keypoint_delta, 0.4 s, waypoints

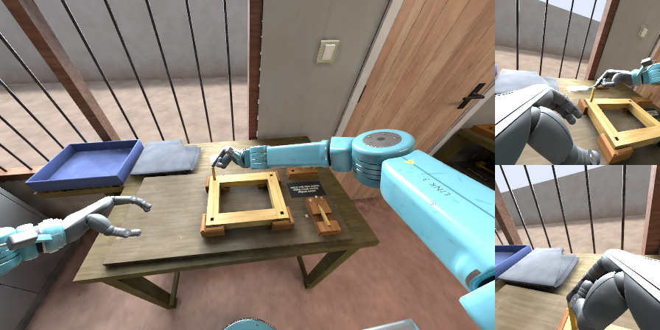R -128 436 469, -76 64 -8, -10 0 100, 0, tips 22 44 80, 17 46 124, 6 44 74. L -279 395 220, 81 58 8, 10 0 -99, 56, tips 15 -11 124, 21 -82 126, 4 -82 126. Base. Head -9 43. Camera 576, 0 68 73, 100 0 0

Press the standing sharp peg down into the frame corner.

R499508493501501500501501500t500500501i500503501m500500500 L500500501t500500500i500500500m500499500 B500500500
